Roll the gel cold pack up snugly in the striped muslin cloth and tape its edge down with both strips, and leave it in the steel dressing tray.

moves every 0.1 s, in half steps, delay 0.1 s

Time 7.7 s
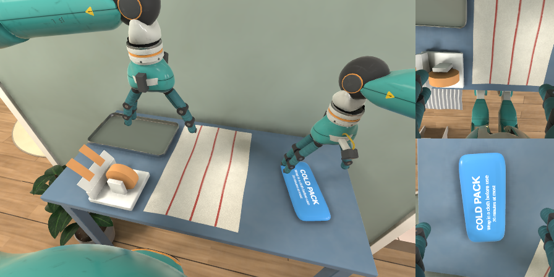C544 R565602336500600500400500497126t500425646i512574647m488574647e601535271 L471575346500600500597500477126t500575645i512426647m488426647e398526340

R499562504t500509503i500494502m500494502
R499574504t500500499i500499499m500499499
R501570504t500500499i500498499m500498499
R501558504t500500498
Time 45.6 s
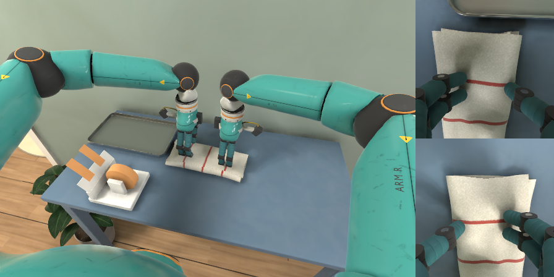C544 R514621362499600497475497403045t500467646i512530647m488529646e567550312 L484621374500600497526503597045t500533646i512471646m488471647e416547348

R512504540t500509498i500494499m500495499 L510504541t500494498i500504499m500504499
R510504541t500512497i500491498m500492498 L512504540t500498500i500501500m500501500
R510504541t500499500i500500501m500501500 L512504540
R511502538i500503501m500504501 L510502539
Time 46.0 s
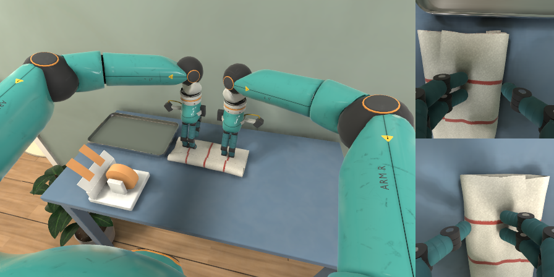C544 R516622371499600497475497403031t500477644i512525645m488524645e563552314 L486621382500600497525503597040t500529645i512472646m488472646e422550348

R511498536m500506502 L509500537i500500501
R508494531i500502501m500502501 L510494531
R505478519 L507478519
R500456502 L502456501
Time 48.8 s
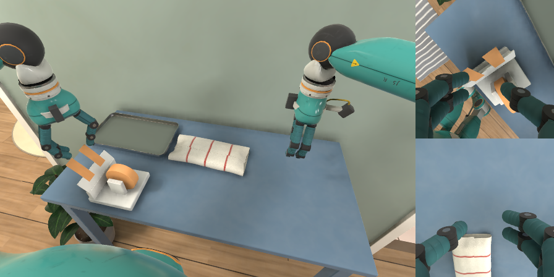C544 R553592344500600498475498403041t500470645i512529646m488529647e594535284 L418591340500600501580499560037t500528646i512474647m488473647e352533311

R519498479 L458510473498512500500
L478506487
hold
L500500500
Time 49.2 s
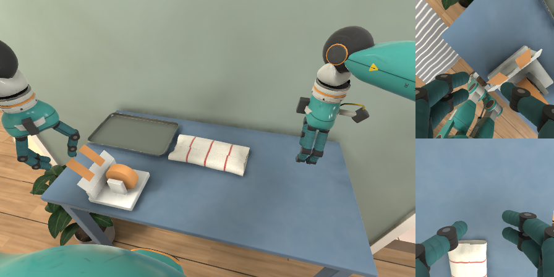C544 R556592340500600497475497403041t500470645i512529646m488529647e597535279 L410593335500600500584500554037t500528646i512474647m488473647e345534299

R500500500
L502500500
L506510501
L510522500
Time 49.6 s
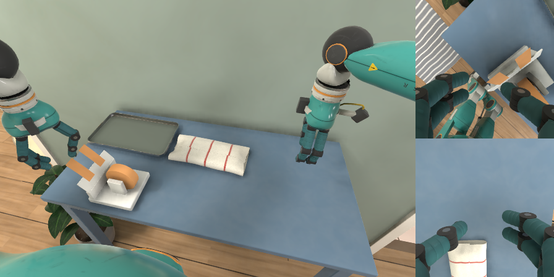C544 R556592340500600497475497403041t500470645i512529646m488529647e597535279 L411593335500600500584500554037t500528646i512474647m488473647e345534300

L512526497
L512528497
L512526497
L510522498
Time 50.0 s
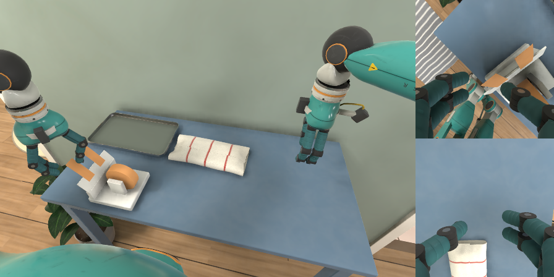C544 R556592340500600497475497403041t500470645i512529646m488529647e597535279 L413599335500600500584500554037t500528646i512474647m488473647e346535302

L506514499
hold
hold
hold
Lt500496501i500503501m500494500
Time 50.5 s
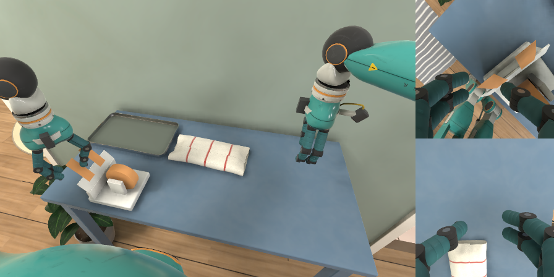C544 R556592340500600497475497403041t500470645i512529646m488529647e597535279 L414601335500600500584500554037t500528646i512474647m488473647e347535304

Lt500494501i500506500
Lt500494500i500506499m500494500
Lt500492499i500507499m500494500
Lt500492499i500506499m500494500
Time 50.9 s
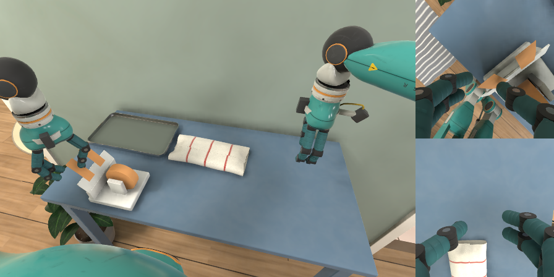C544 R556592340500600497475497403041t500470645i512529646m488529647e597535279 L414601335500600500584500554032t500522646i512479647m488467647e347535304

Lt500493499i500506499
Lt500493499i500506499
Lt500493499i500506499
Lt500493499i500506499
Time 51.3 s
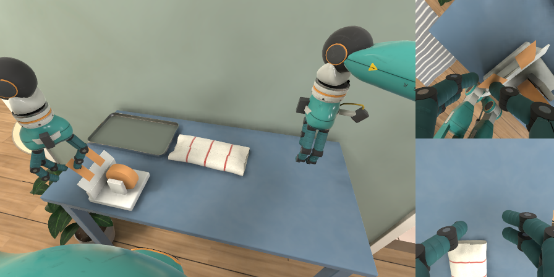C544 R556592340500600497475497403041t500470645i512529646m488529647e597535279 L414601335500600500584500554021t500513645i512486646m488463647e347535304

Lt500492498i500506499
Li500506499
Li500506498
Li500506498
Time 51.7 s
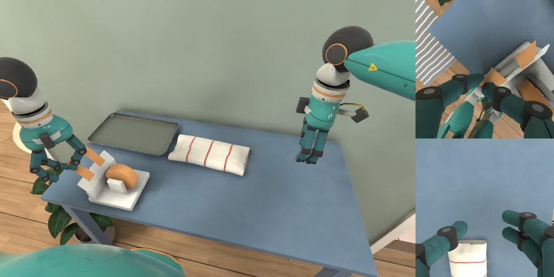C544 R556592340500600497475497403041t500470645i512529646m488529647e597535279 L414601335500600500584500554010t500505643i512493645m488462647e347535304

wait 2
Li500503499
L502498500
L506498501500500502500
L512496499499500506500
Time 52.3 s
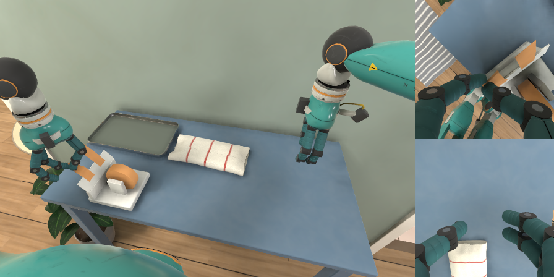C544 R556592340500600497475497403041t500470645i512529646m488529647e597535279 L414601334500600500584500555009t500505643i512494644m488462647e347535304

L522492499498500511500
L529492499496500516500e543488557
L531496501489500521500
L532498503487498522500
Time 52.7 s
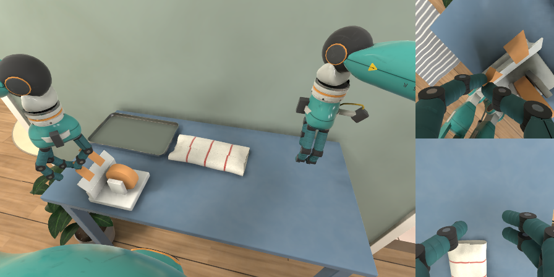C544 R556592340500600497475497403041t500470645i512529646m488529647e597535279 L418600334492600498584508554009t500505643i512495644m488462647e353534313

L530504505487496522500
R500500500 L526506506486496520500
L524508504488496517500
L521508503490498517500
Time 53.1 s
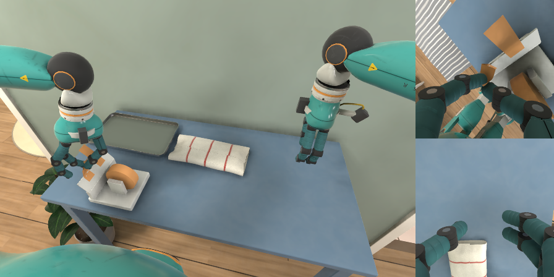C544 R556592340500600497475497403041t500470645i512529646m488529647e597535279 L425600335476596487579527554009t500505643i512495644m488462647e367534327

L519506503490498517500
L517504504493498512500
L515500502497498505500
L510496500
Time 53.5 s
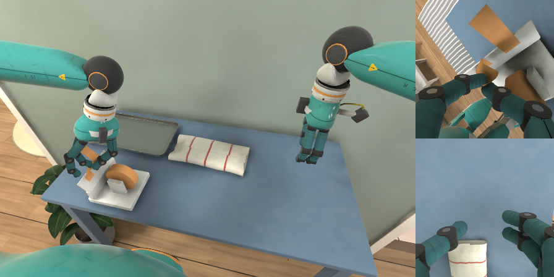C544 R556592340500600497475497403041t500470645i512529646m488529647e597535279 L429601336465592480574540553009t500505643i512495644m488462647e377535335

L508494500
L511494502498500500500
L511494502
L509492502
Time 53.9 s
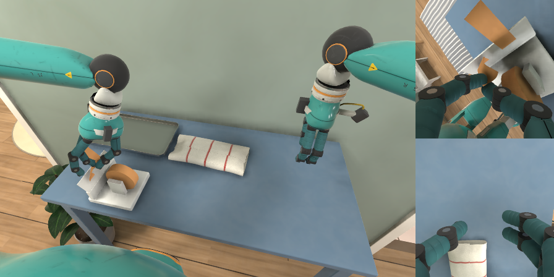C544 R556592340500600497475497403041t500470645i512529646m488529647e597535279 L431600336465591479574541553009t500505643i512495644m488462647e379534336

L509492502
L506486501501500498500
L504476501504500491500
L502462501509502485500
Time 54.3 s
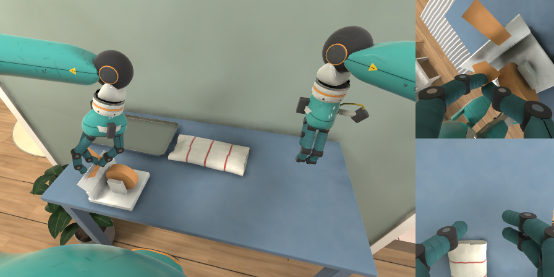C544 R556592340500600497475497403041t500470645i512529646m488529647e597535279 L433598336465591479574540553009t500505643i512495644m488462647e381534337

L500450502512504481500e463472468
L511450503511512479500
L530460505510524481500
L556472511507538486500
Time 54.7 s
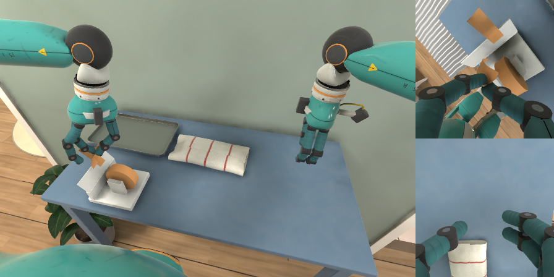C544 R556592340500600497475497403041t500470645i512529646m488529647e597535279 L434588337478597488581525552009t500505643i512495644m488462647e374529331

L584486516503552489500
L601500518500560492500
L606510519500564492500e590502538
Re500496498 L606516519500566490500
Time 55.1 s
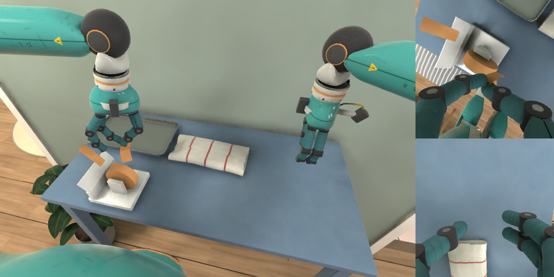C544 R556592340500600497475497403041t500470645i512529646m488529647e597535279 L452585340484599497597516519009t500505643i512495644m488462647e387528337

L603522518500566490500
L601530518498564490500
L599534519498564490500
L595538518498562490500
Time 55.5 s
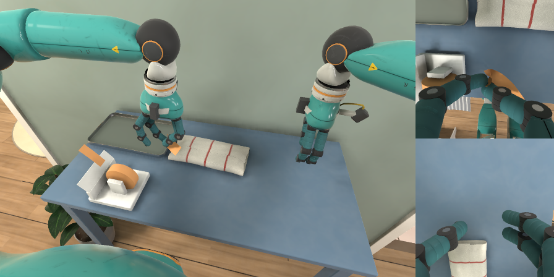C544 R556592340500600497475497403041t500470645i512529646m488529647e597535279 L475590345490599503595510470009t500505643i512495644m488462647e406532344

L589538517496558491500
L580538515496554493500
L576538514497550495500
L565534513497544495500
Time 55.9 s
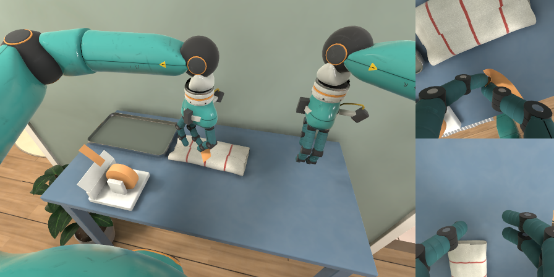C544 R556592340500600497475497403041t500470645i512529646m488529647e597535279 L495598349497600502572504431009t500505643i512495644m488462647e422540347

L550526510497534495500
L531516507499522496500
L511508503
hold
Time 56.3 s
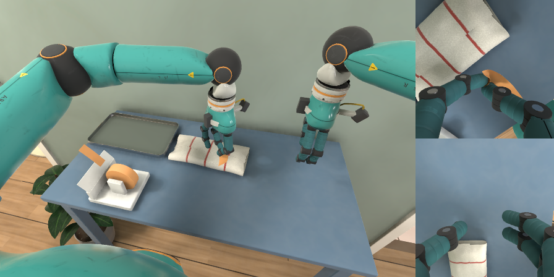C544 R556592340500600497475497403041t500470645i512529646m488529647e597535279 L506604351500600500552500414009t500505643i512495644m488462647e432546346

hold
hold
L504508516505500503500
L508516531510500506500
